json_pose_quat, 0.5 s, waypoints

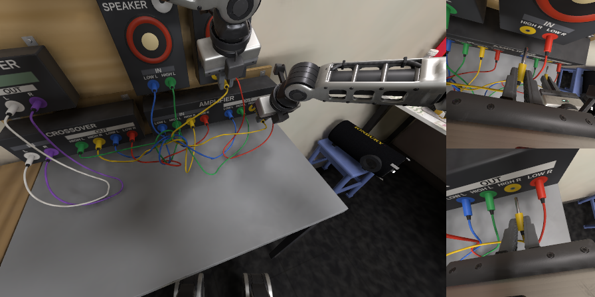R 560 -126 886, 50 18 -85, 33 -94 0, 12. L 524 -6 1027, 47 4 -88, 30 -95 11, 12. Base. Head 0 49. Camera 118 0 1243, 66 0 -75, 0 -100 0
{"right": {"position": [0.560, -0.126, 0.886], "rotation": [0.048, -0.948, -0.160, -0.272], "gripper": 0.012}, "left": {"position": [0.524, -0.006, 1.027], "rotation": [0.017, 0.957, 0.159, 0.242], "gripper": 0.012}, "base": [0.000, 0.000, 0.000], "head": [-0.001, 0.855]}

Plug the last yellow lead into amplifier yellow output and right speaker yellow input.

{"right": {"position": [0.559, -0.126, 0.886], "gripper": 0.000}, "left": {"position": [0.540, -0.003, 1.015], "rotation": [0.018, 0.953, 0.176, 0.247], "gripper": 0.000}}
